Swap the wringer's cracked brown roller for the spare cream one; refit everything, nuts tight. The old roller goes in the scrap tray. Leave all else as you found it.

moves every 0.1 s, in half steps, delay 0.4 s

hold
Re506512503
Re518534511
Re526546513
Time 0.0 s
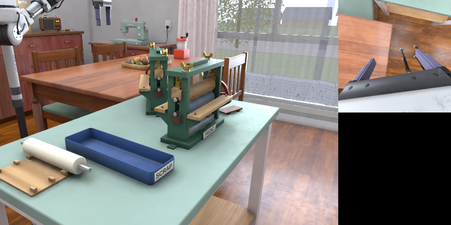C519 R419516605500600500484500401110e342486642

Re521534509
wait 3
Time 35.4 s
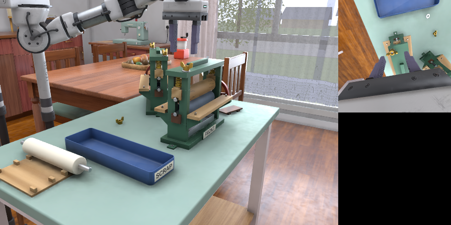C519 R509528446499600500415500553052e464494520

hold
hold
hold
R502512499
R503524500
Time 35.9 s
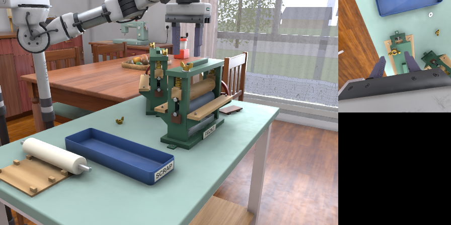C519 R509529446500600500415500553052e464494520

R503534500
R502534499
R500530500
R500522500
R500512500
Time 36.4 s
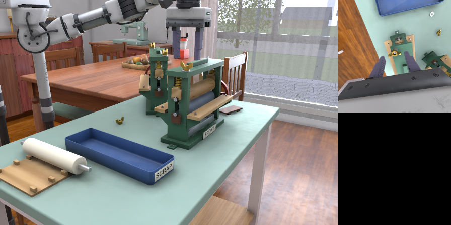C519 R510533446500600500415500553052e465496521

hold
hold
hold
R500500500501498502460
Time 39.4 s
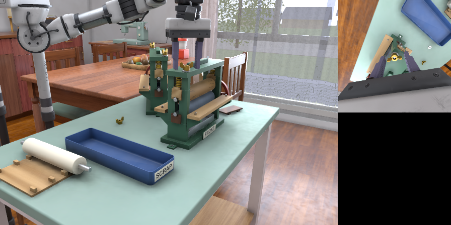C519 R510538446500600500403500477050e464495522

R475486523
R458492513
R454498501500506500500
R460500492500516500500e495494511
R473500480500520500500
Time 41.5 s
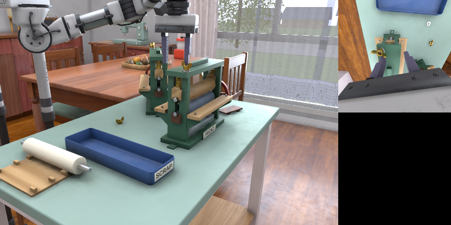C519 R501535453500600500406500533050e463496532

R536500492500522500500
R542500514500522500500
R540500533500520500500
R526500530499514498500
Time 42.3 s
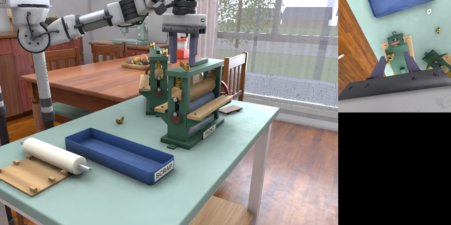C519 R508535449499600500420499559050e465498524

hold
R499500520500508500500e496494518
R498500538500518500500e493496535
R487498536500522500500e492500537
R472500520500522500500e495502528
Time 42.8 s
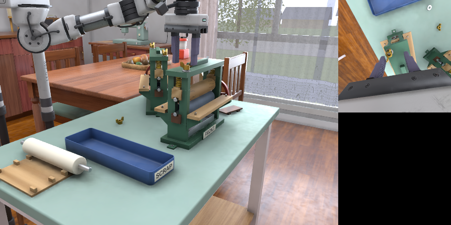C519 R508535450500600500420500560050e465499525

R463500497501522502500
R463500479501522502500
R476500466500522500500
R493500463500522500500
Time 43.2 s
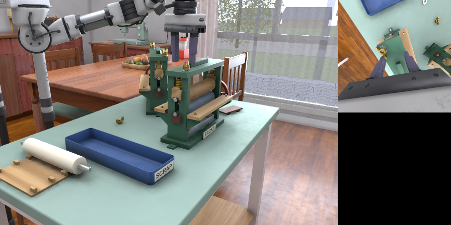C519 R507535456500600500428500570050e463498532

R515500470500522500500
R536500482500522500500
R547500501500522500500e504498478
R550500519500522500500
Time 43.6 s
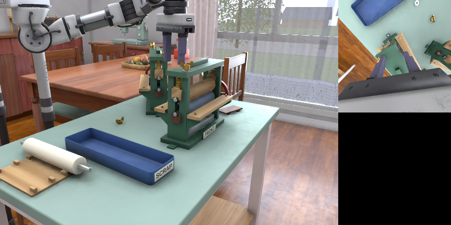C519 R501535452500600500440500580050e464499529

R541500534499520498500
R523500540500520500500
R499500537500522500500
R478498528500522500500e488484538
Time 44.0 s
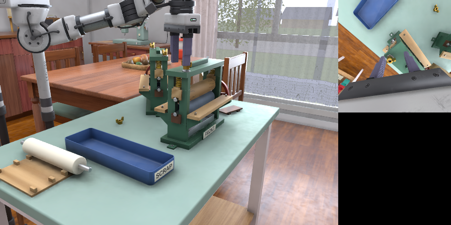C519 R508535449500600501454499589050e465499524

R464498511500522500500e484472533
R459498494500520500500e490478517
R467500477500522500500
R481500467500522500500
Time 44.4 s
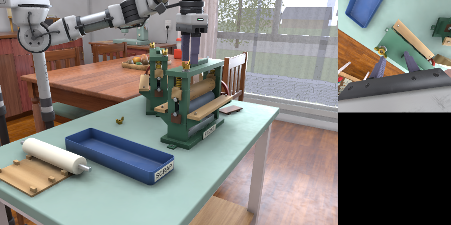C519 R511535457500600500469500595050e464499531

R506500467500522500500
R522500469500520500500
R516500474500512500500
R499500478
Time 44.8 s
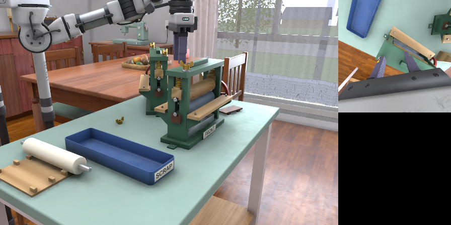C519 R504535455500600500484500599050e463497531

R500502483500496500500
R510506483500492500500
R520512491500488500500
R520514498500488500500e500500493
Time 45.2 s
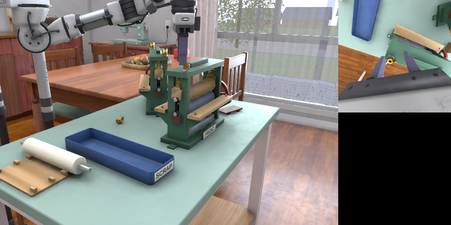C519 R506535449500600501496499600050e465497525

R513508501
hold
R500500500
hold
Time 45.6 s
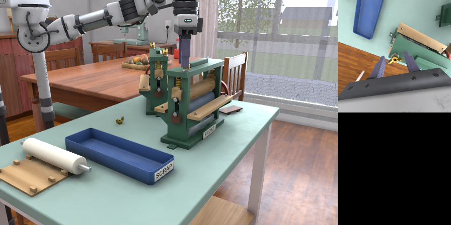C519 R508536446500600501490499600050e465498522

R501500502500498500460
R501500502500498500460
R500500500500500500460
hold
hold
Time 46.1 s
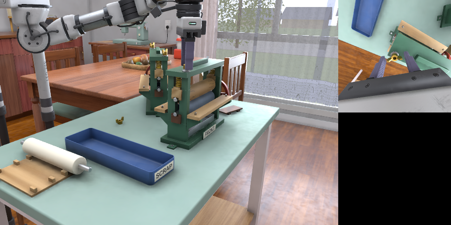C519 R510537446500600501487499599050e465498521

R500500500500500500462
R500500500500494500500
R500500500500460500500
R500500500500422500500e497490502
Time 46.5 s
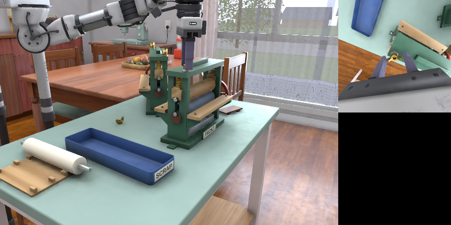C519 R510537446500600501487499599037e465498521

R500498500500404500500
R500498500500402500500e496484501
R500498500500400500500
R500498500500400500500e494484502
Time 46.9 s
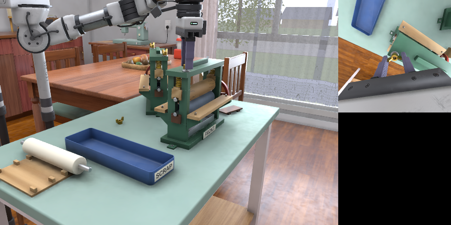C519 R510537446500600500468500595036e465497521

R502498499500400500500
R502496499500402500500e494484499
R502496499500402500500
R502498499500400500500e493482500
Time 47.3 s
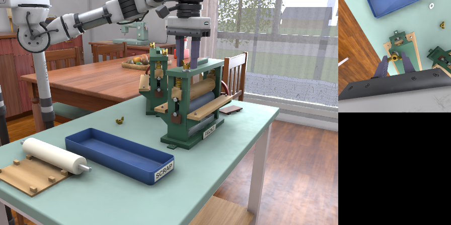C519 R510537446500600500413499550036e464494522

R502500499500400500500
R502498499499400498500e493480500
R502498499499400498500
R502498499500408500500
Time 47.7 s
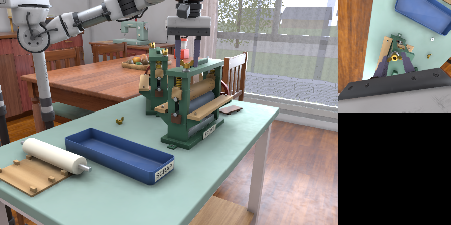C519 R510536446499600500402499480036e463491521

R500500500500442500500
R500500500500478500500
R500500500500496500500
hold
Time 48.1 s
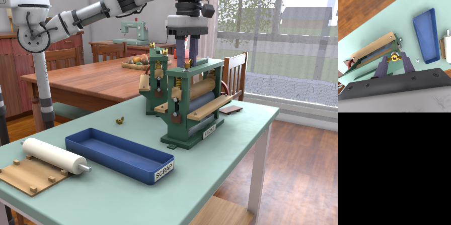C519 R510536446500600500440500420036e462488521

hold
R496490501
R488482504
R465482510
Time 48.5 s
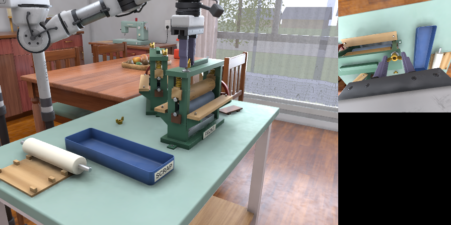C519 R510536446500600500455500411036e462488522

R437490515500502500500e494500543
R416506520e496516557
R407526524501502502500e492516562
R407546524501504502500e488512560
R410560522e490514551
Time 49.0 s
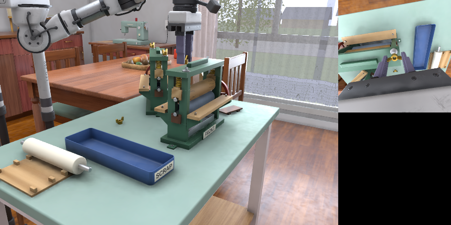C519 R505533447500600500455500411036e460486526

R421574519e494522543
R432584519500502503500e498528536
R444592515e502534528
R452598512500504500500e506538518
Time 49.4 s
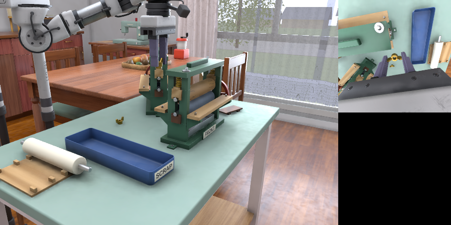C519 R486540452501600500453500412036e458489539

R463602509e508540511
R471604508500502500500e511544505
R482606506500502500500e513550501
R487604502e513550498
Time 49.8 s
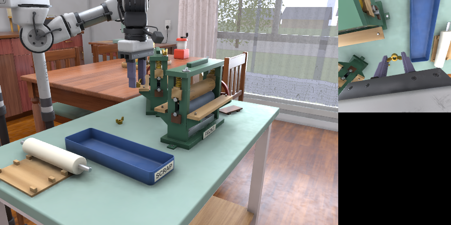C519 R472558455500600500452500413036e459496545

R493588500500502500500e511542495
R497566502500502500500
R500544500
R500528500
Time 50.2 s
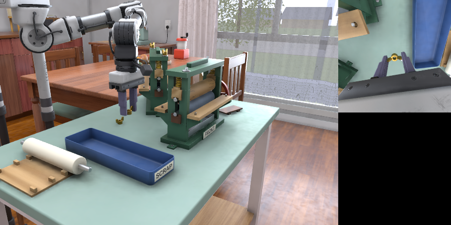C519 R466580457500600500450500414036e461506545

R500520500
R500514500
R500508500
hold
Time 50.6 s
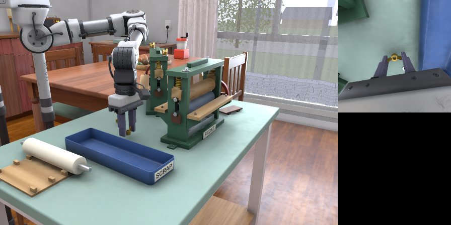C519 R465593457500600500449500414036e463512544

hold
R500500500
hold
hold
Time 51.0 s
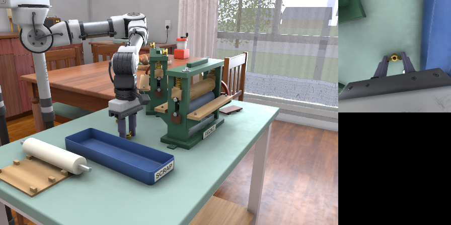C519 R465595457500600500449500414036e463513544

hold
R500500500500500500516
hold
hold
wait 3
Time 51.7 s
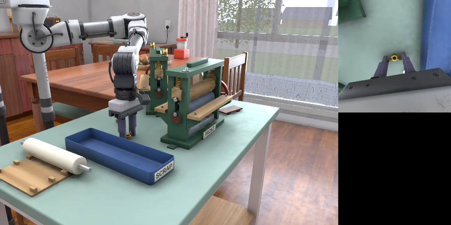C519 R465595457500600500449500414037e463513544

R500496500
R500486500
R501468502500504500500
R501444502500510500500
R502422499500516500500e490456507
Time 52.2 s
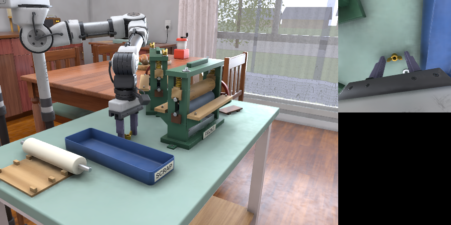C519 R465595457500600500449500414052e463513544

R506400498500524500500e488448504
R512386496500532500500e488452504
R519380496500534500500e488456501
R527382493501536502500e491458494
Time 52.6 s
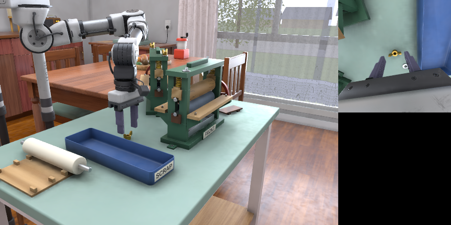C519 R466584457500600500443500418052e461507545

R539384489501536502500e494460485
R551388486500536500500e499466474
R564396484500534500500e503472466
R577408480500534500500e508480455
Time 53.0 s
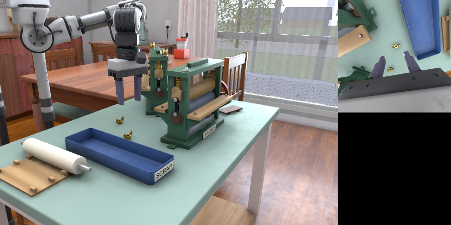C519 R470559456500600500425500434052e459498545

R590424475500536500500e514488444
R602446474500534500500e517496434
R608474473502532499500e518506431
R600504476500530497500e518516436
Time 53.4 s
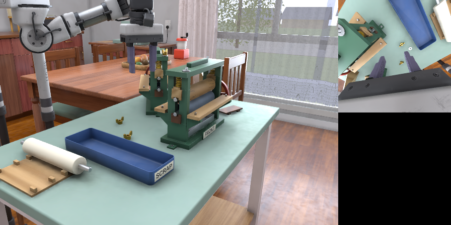C519 R483537453499600500411499455052e459492538

R575530481500526497500e515524455
R546542489499518498500e511526477
R521542495
R506530498
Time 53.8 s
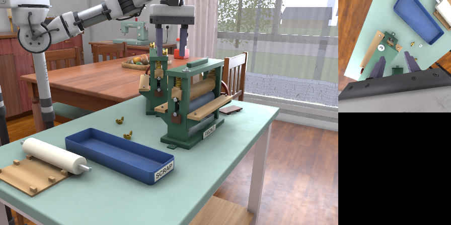C519 R502530448499600500403499475052e462491528

R500514500502500499500
hold
hold
R500502500
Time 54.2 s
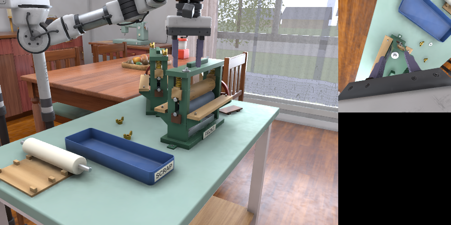C519 R510538446499600499401499486052e465497522

hold
hold
hold
R500500500500500500483
R498502501
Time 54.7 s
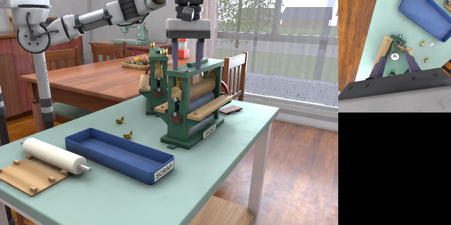C519 R510538446500600500401500486052e465497522

R498504501
R498508501
R500510500
R500510500
R500500500
hold
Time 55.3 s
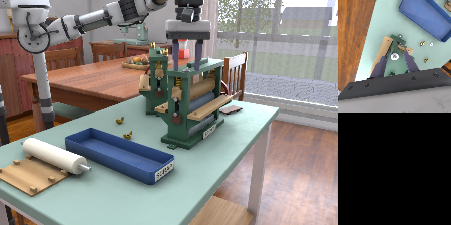C519 R509539446500600500401500486035e465498522

hold
hold
hold
hold
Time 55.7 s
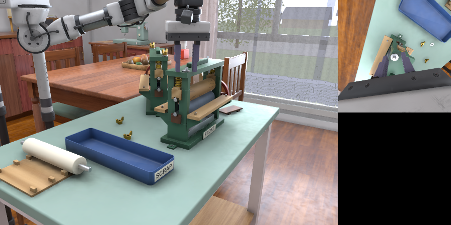C519 R509540446500600500401500486035e465498522

hold
R500498500
hold
hold
hold
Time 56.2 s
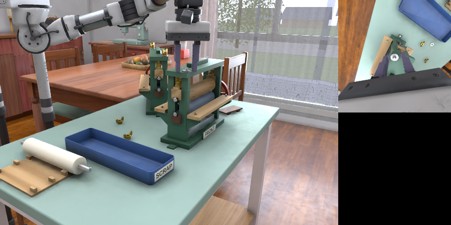C519 R509540446500600500401500486035e465498522

R500500500500500500465
hold
hold
hold
hold
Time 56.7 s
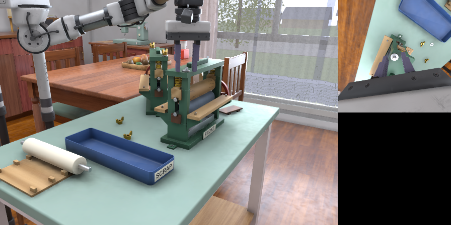C519 R509540446500600500401500486035e465498522

hold
R500494500
R500484500
R498470501499502498500
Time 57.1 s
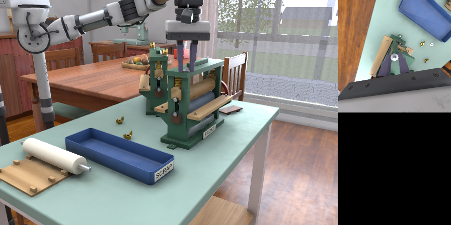C519 R509540446500600500401500486020e465498522

R496456501499506498500
R483454507500510500500
R467466516500512500500
R447488525500514500500e489488547
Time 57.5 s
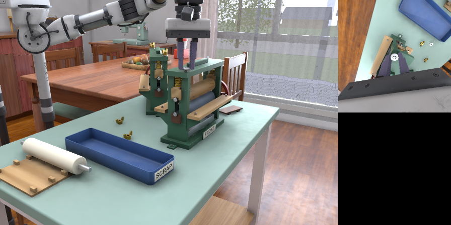C519 R509536446500600500401500486020e465497522

R430516532500518500500e487500565
R421542537501520502500e488516572
R419560538501522502500e490528569
R422568535500524503500e491536563
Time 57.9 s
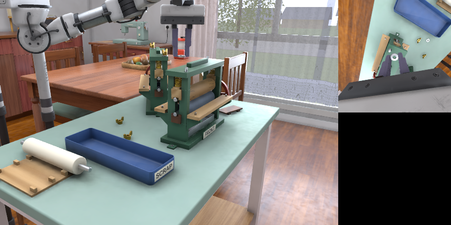C519 R503529449501600500400501495020e463493527

R425572533500524503500e490538559
R429578531501522502500
R433582530500522500500
R438584529500522500500
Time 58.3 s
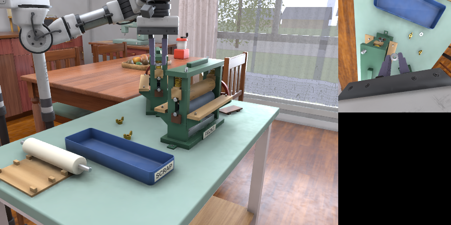C519 R486540457501600500401501511020e460498541

R439586528500522500500e489546537
R442588526501522502500e490544531
R447592523501522502500e491544529
R455594520500522500500e492548523
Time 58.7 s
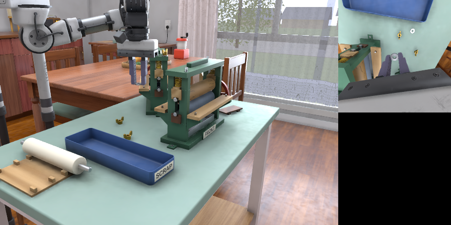C519 R471557463501600500404501527020e458508552

R462596519500522500500e491546521
R472586512500520500500
R483570507500516500500
R492550503500510500500
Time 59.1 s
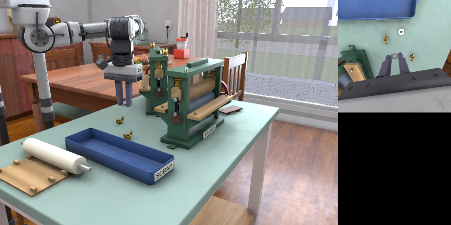C519 R460577468500600500409500542020e456517558

R498534501
R501522502
R501516502
R500512500
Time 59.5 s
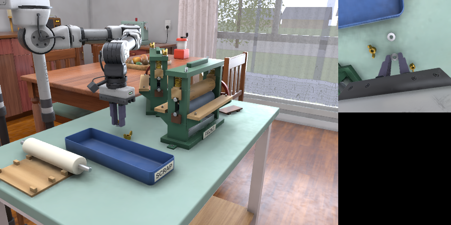C519 R456592470500600500415500553020e456525559

hold
hold
R500500500
hold
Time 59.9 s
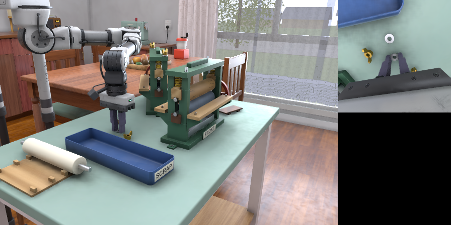C519 R456596470500600500415500553020e455527559

hold
hold
R500500500500500500515
hold
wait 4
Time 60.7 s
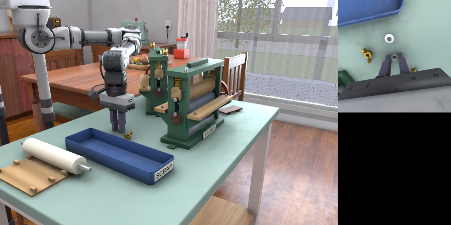C519 R456596470500600500415500553026e455527559

R500496500
R502484499
R504460499
R510430500
R523404501
R537388501e497440500
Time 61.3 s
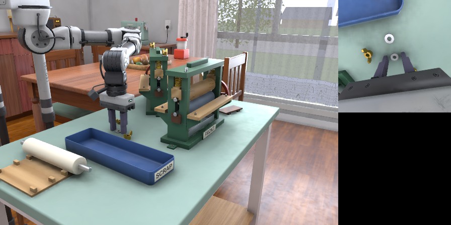C519 R456595470500600500415500553035e455527559

R553382502e496436498
R568384503e498446494
R578392503e501454487
R588400504e505458479
